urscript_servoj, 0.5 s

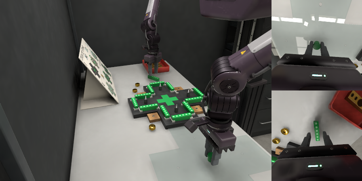R joints 57 85 -114 117 -37 -25 -1, 232 -365 48, 0 0 -100, -94 -35 0, 42. L joints 78 56 -125 97 -45 -12 -63, 384 310 39, 0 0 -100, -20 -98 0, 25. Torso joints 910. Base. Camera 747 624 511, -32 -82 -46, -92 39 -6
servoj([0.9980, 1.4899, -1.9844, 2.0350, -0.6475, -0.4288, -0.0171]) # right
rq_move(158) # right
servoj([1.3595, 0.9812, -2.1847, 1.6995, -0.7936, -0.2137, -1.0981]) # left
rq_move(197) # left
set_torso([0.910])
set_base([0.000, 0.000, 0.0000])

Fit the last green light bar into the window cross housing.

servoj([0.9709, 1.4038, -2.0368, 1.9431, -0.5585, -0.4190, -0.0344]) # right
servoj([1.3627, 0.9838, -2.1839, 1.7037, -0.7970, -0.2144, -1.0971]) # left
rq_move(254) # left
